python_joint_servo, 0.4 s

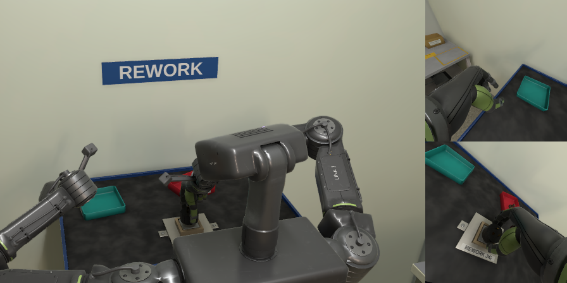R joints 114 18 -106 111 71 -79 99, 462 -6 62, 0 -1 -100, 100 -5 0, 48, tips 15 15 124, 24 78 125, 7 78 125, -10 40 61, -22 39 55. L joints 82 74 -66 131 51 -87 122, 482 307 132, 51 -34 -79, -56 -83 0, 14, tips 15 -27 124, 15 -68 125, 6 -44 74, -10 -40 66, -21 -39 59. Torso joints 410. Base. Camera -625 340 867, 84 -31 -45, -32 -95 6
right.servo_j([1.987, 0.314, -1.844, 1.939, 1.243, -1.377, 1.728])
right.gripper.move(0.048)
right.move_thumb(0.015, 0.015, 0.124)
right.move_index(0.024, 0.078, 0.125)
right.move_middle(0.007, 0.078, 0.125)
right.move_ring(-0.010, 0.040, 0.061)
right.move_little(-0.022, 0.039, 0.055)
left.servo_j([1.440, 1.298, -1.146, 2.286, 0.893, -1.522, 2.121])
left.gripper.move(0.014)
left.move_thumb(0.015, -0.027, 0.124)
left.move_index(0.015, -0.068, 0.125)
left.move_middle(0.006, -0.044, 0.074)
left.move_ring(-0.010, -0.040, 0.066)
left.move_little(-0.021, -0.039, 0.059)
torso.move(0.410)
base.move(0.000, 0.000, 0.000)

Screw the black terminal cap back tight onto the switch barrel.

right.servo_j([1.930, 0.531, -1.824, 1.944, 1.369, -0.921, 0.836])
right.move_index(0.023, 0.079, 0.125)
right.move_ring(-0.010, 0.039, 0.064)
right.move_little(-0.021, 0.038, 0.058)
left.servo_j([1.440, 1.301, -1.144, 2.286, 0.895, -1.520, 2.119])
left.move_thumb(0.015, -0.026, 0.124)
left.move_index(0.016, -0.068, 0.125)
